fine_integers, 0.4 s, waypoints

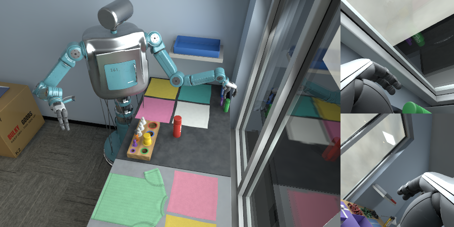R 558 -350 383, 74 7 -67, 66 6 74, 96, tips 15 -12 123, 21 106 124, 4 106 125. L 374 693 149, 1 1 -100, -2 -100 -1, 58, tips 15 -10 124, 21 -83 125, 4 -84 125. Base. Camera 1444 -196 1193, -68 28 -68, 36 93 2
55775,-34978,38331,16543,18121,8071,9600,1507,-1206,12306,2121,10566,12424,405,10634,12532,37420,69274,14870,-31345,290,-185,5800,1493,-1039,12447,2127,-8312,12526,417,-8367,12549,0,0,0

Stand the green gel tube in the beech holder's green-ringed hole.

55778,-34984,38336,16545,18118,8069,9600,1500,-1198,12308,2123,10560,12426,403,10630,12534,36649,69584,14407,-31413,47,-32,5678,1493,-1145,12448,2123,-8285,12522,421,-8336,12550,-6,2,0
